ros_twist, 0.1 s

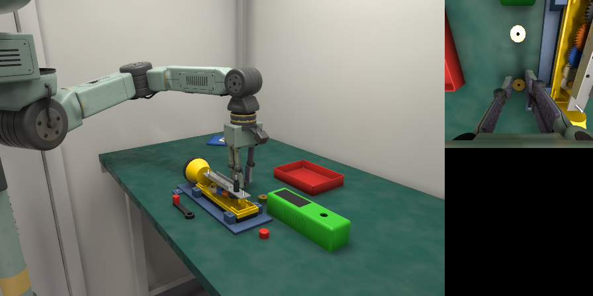R 608 -271 35, 0 0 -100, -95 30 0, 24. Base. Camera -29 -739 376, 73 61 -31, 64 -77 -2

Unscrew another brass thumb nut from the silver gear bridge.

twist: {linear: {x: -0.006, y: -0.002, z: -0.017}, angular: {x: 0.00, y: 0.00, z: 0.00}}
gripper: {position: 0.036}
cmd_vel: {linear: {x: 0.000, y: 0.000}, angular: {z: 0.00}}
